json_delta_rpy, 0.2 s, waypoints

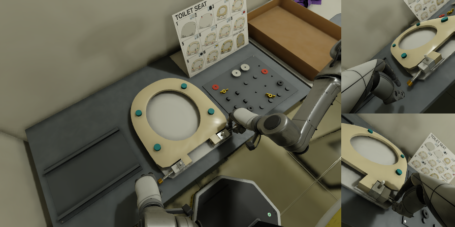R 393 -125 27, 0 -3 -100, 100 -8 1, 1, tips 16 38 134, 18 62 136, 7 49 68, -11 47 61. L 377 274 55, 0 0 -100, -99 14 0, 5, tips 16 -35 135, 17 -65 135, 7 -47 80, -11 -43 71. Base. Camera 295 226 711, 40 -22 -89, -56 -83 -4

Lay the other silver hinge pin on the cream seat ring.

{"right": {"position": {"x": 0.1, "y": 0.0, "z": 0.0}, "grip": 0.04, "thumb": {"thumb_x": -1.0, "thumb_y": -3.0, "thumb_z": 0.0}, "index": {"index_x": 0.0, "index_y": 3.0, "index_z": 0.0}, "middle": {"middle_x": 0.0, "middle_y": -0.5, "middle_z": 0.4}, "ring": {"ring_x": 0.0, "ring_y": -0.6, "ring_z": 0.1}}, "left": {"position": {"x": 0.1, "y": 0.0, "z": 0.0}, "thumb": {"thumb_x": 0.3, "thumb_y": 0.0, "thumb_z": 0.0}, "index": {"index_x": -0.1, "index_y": -0.1, "index_z": 0.0}, "middle": {"middle_x": 0.0, "middle_y": 0.0, "middle_z": 0.2}, "ring": {"ring_x": 0.0, "ring_y": 0.0, "ring_z": 0.3}}}
